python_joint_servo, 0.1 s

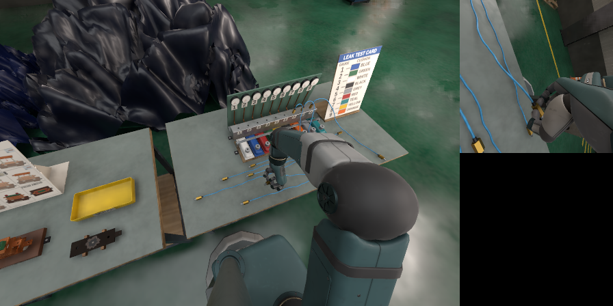R joints -69 38 99 74 136, 198 396 904, -40 11 -91, 23 -95 -22, 1, tips 17 38 106, 18 63 106, 7 45 62. Torso joints 630. Base. Head 70 60. Camera -37 236 1565, 17 47 -87, 94 -34 0
arm.servo_j([-1.204, 0.668, 1.724, 1.287, 2.371])
arm.gripper.move(0.001)
arm.move_thumb(0.017, 0.038, 0.106)
arm.move_index(0.018, 0.063, 0.106)
arm.move_middle(0.007, 0.045, 0.062)
torso.move(0.630)
base.move(0.000, 0.000, 0.000)
head.move(1.226, 1.046)

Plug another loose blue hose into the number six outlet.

arm.servo_j([-1.180, 0.592, 1.771, 1.152, 2.288])
arm.gripper.move(0.000)
arm.move_thumb(0.018, 0.046, 0.101)
arm.move_index(0.019, 0.057, 0.104)
base.move(0.000, 0.000, 0.001)
